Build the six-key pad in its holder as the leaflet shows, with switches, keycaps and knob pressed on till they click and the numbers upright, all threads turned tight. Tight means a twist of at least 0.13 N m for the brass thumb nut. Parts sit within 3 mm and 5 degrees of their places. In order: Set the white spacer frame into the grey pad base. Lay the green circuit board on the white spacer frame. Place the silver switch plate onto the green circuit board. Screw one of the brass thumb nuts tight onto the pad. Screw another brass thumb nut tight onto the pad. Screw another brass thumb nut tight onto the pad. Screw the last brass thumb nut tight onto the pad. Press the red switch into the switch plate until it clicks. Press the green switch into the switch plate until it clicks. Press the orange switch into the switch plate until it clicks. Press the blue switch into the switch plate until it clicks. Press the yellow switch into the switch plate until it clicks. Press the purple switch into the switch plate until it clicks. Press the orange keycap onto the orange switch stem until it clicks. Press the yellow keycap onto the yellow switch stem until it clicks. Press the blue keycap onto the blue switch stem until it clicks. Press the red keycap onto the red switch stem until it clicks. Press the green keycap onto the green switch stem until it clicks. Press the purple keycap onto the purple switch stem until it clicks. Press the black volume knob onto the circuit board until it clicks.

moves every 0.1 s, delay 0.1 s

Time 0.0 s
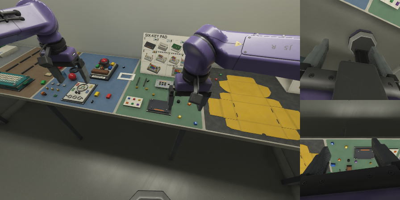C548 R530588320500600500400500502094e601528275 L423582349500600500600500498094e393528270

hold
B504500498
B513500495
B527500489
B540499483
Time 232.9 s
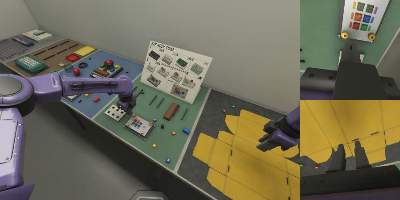C548 R611623299500600500434500425024e630594221 L473645352500600501448501415003e413556303

L545501467
L533502475e518497504
L520501485
hold
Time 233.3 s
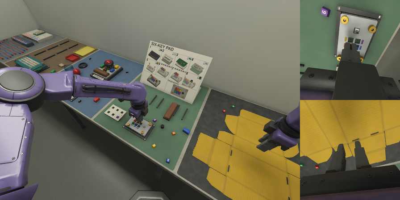C548 R611624299500600500434500425024e630594221 L487646341500600501448500415003e422553305

hold
hold
hold
L500505500
L500510500
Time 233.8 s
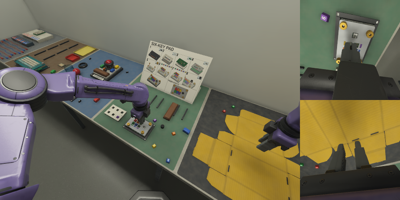C548 R611624299500600500434500425024e630594221 L488646341500600501448500415003e422553305

L500513500
L500512500
L499509500
L499507500
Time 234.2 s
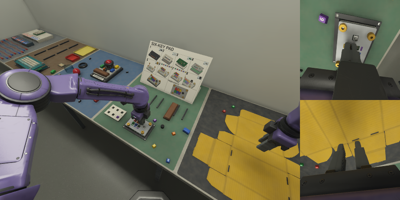C548 R611624299500600500434500425024e630594221 L488650341500600500448500415003e423555306

hold
L499503500
hold
L499501499
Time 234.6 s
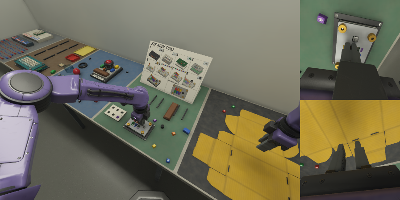C548 R611624299500600500434500425024e630594221 L488651341500600501448500415003e423555306

L500500499
hold
L500500500
hold
L500501500
L500502500
hold
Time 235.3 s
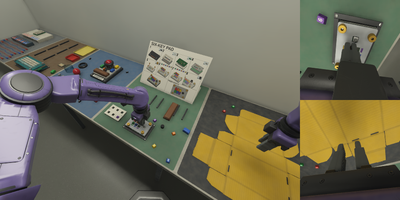C548 R611624299500600500434500425024e630594221 L488651341500600501448500415003e423555306

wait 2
L500504500
L500507500
L500510500
L500512500
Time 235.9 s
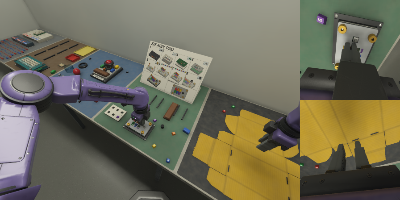C548 R611624299500600500434500425024e630594222 L488652341500600501448501415003e424556307

L500513500
hold
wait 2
L500506500
L500501500498500499510
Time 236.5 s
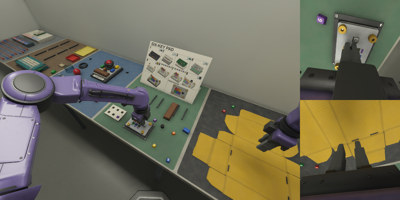C548 R611624300500600501434500425024e630594222 L488652342499600501448501415003e424556307

L500500500499500499507
L500499500
hold
hold
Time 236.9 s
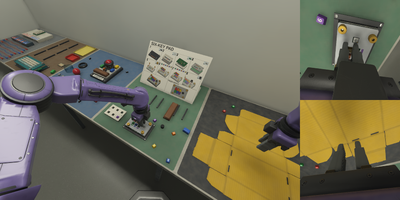C548 R611623299500600500434500425024e630594221 L488652341500600500448500415011e424555306

hold
hold
hold
hold
L498491500
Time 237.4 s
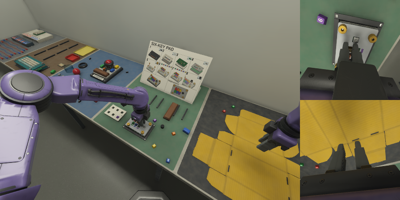C548 R611623299500600500434500425024e630594221 L488651341500600500448501415010e423555306

L493483502e490494496
L477480509e478495493
L458483515499500500503
L440489521499500500503
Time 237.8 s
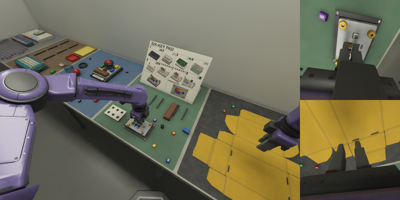C548 R611624299500600500434500425024e629594221 L484647342500600501448501415010e418554304

L430495525499500500505
L430500525e459507484
L436504523e465511486
L450509518
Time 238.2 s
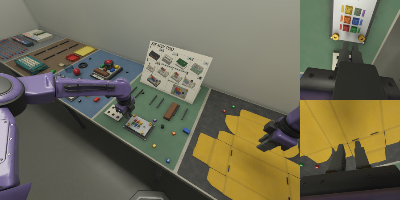C548 R611623299500600500434500425024e630594221 L467645349501600500448500415015e408554300

L464511513
L479510507
hold
hold
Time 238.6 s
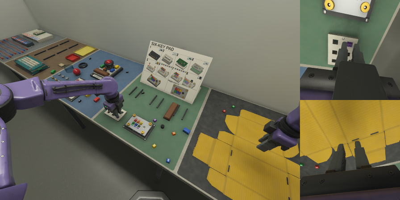C548 R611623299500600500434500425024e630594221 L453648354501600500448500415015e401558297

hold
hold
L502507499501500500494
L503513499
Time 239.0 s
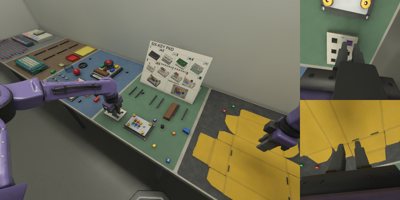C548 R611623299500600500434500425024e630594221 L452648354500600500448500415015e401558298

L503517499
L502516499
L501512499
hold
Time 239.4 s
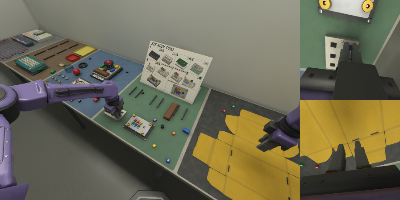C548 R611624299500600500434500425024e630594221 L453654353500600500448500415008e402560299

hold
hold
L500500500500500500493
hold
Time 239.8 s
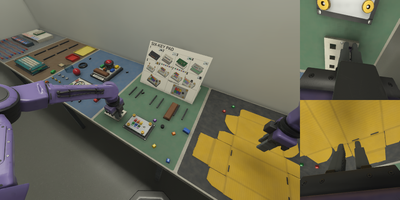C548 R611623299500600500434500425024e630594221 L453654354500600501448501415003e402560299

hold
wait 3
L500491500
L503481498
L516474491e502487498
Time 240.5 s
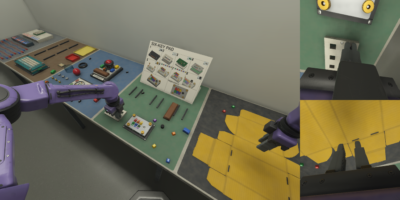C548 R611624299500600500434500425024e630594221 L453653353500600500448501415003e402559298

L532473483e510483501
L550481474e521485507
L562489468e530486511
L565496466e535490513
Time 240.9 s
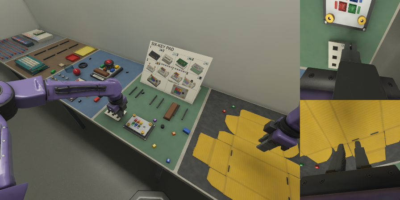C548 R611623299500600500434500425024e630594221 L463646348500600501448501415003e407554300

L561500468499500500500e537493513
L549502474
L536502480
L522501488
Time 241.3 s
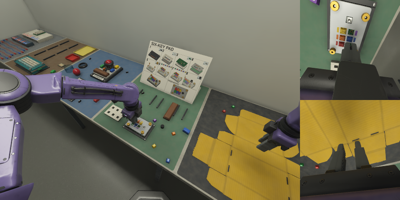C548 R611624299500600500434500425024e630594221 L481645339500600500448500415003e417552303

hold
hold
hold
hold
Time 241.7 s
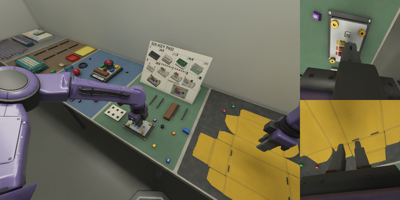C548 R611624299500600500434500425024e630594221 L486646337500600500448500415003e419551304

L500505500
L500510500
L500513500
L500512500
L500509500
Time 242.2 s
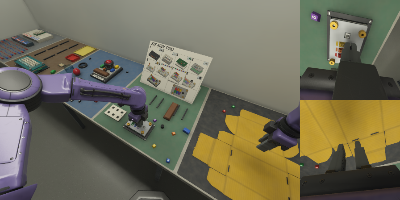C548 R611624299500600500434500425024e630594221 L486648337500600500448500415003e420553304

L500506500
L499504500
L499503500
L499502499
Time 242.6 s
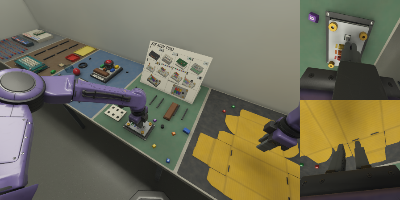C548 R611624299500600500434500425024e630594221 L486650337500600500448500415003e420554305

hold
L500501499
hold
hold
L500500500
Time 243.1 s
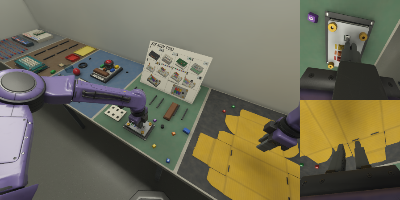C548 R611624299500600500434500425024e630594221 L486651337500600500448500415003e420554305

L500501500
hold
L500501500
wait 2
L500504500
L500507500
L500510500
L500512500500500500500
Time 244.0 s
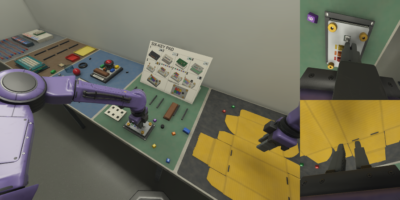C548 R611623299500600500434500425024e630594222 L486651337500600500448500415003e421554305

L500513500
hold
hold
hold
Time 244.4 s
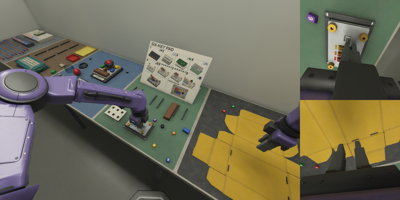C548 R611624300500600501434500425024e630594222 L486652338499600501448501415003e421554306

hold
L500506500e497506501
L500501500499500499510
L500499500499500499507
hold
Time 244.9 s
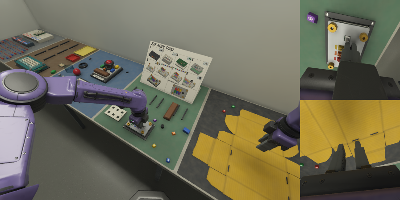C548 R611624299500600500434500425024e630594222 L486652337500600501448500415011e420554305

hold
hold
hold
hold
L501490500
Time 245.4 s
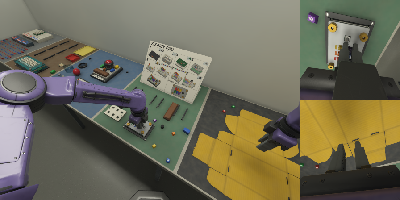C548 R611624299500600500434500425024e630594221 L486652337500600500448500415010e420554305

L505480499500499500500
L519473497499494498500
L537472494498486496500e520487500
L558478491497472492500e533490503
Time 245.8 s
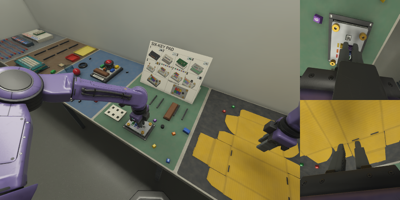C548 R611623299500600500434500425024e630594221 L491645336502600500453501412010e423551304

L574485489496459489510e541492503
L583492489497451486500e549492502
L585498489499449485516e554492499
L577502491500454486500
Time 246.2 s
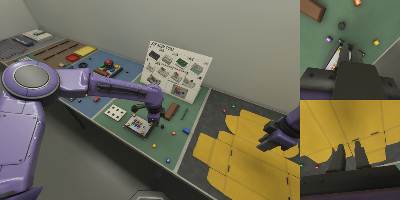C548 R611624299500600500434500425024e630594221 L511641333513599500491501400010e432549305

L566506492501462487500
L549511494501475491500
L534514496
L519512497
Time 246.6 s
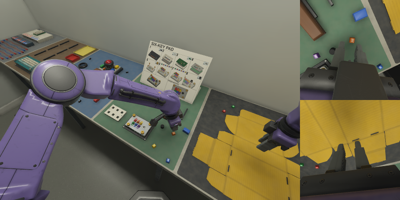C548 R611624299500600500434500425024e630594221 L532644331523597508531500405026e451547303

L509507499
hold
hold
hold
L499509501502500494500
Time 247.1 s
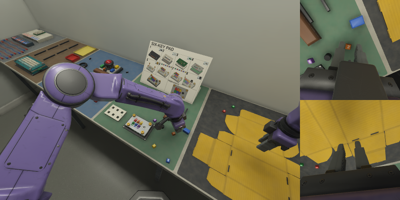C548 R611624299500600500434500425024e630594221 L535645330524597508532500405026e453548303

L499516500504500489500
L498522500505500486500
L497522499504501487500
L498521499503501491500e495506503
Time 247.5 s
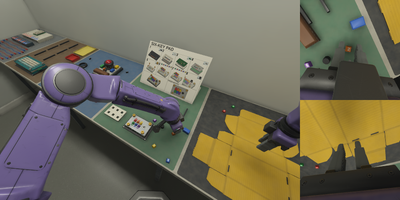C548 R611624299500600500434500425024e630594221 L535650330534593512532500405026e451549304

L499518498
L500513499
L500507499500500499500
hold
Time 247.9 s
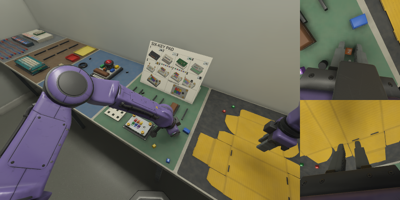C548 R611624299500600500434500425024e630594221 L534656330540591514532500405026e451551305

L499501500500500500495
hold
hold
hold
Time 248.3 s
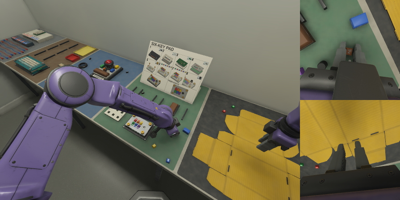C548 R611624299500600500434500425024e630594221 L534656330540591514532500405021e451551305

L500500500500500500491
hold
L500499500500500500496
hold
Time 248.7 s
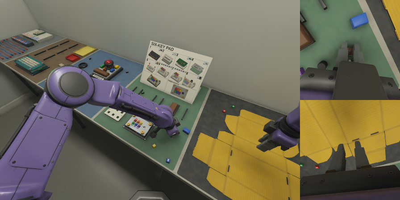C548 R611624299500600500434500425024e630594221 L534656330540591513532500405014e451551305

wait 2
L499489500
L496478501
L484465505500497500500
L467459510500493500500
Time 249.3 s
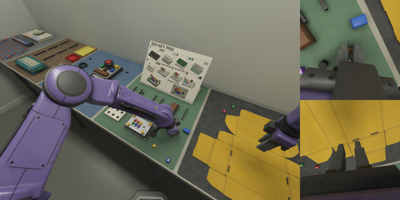C548 R611624299500600500434500425024e630594221 L534653330540591514532500405014e450549304

L446463518500481499500e465458483
L429473523500469500500e473451475
L418485527500461500500e486451469
L414493528499459500500e499455468
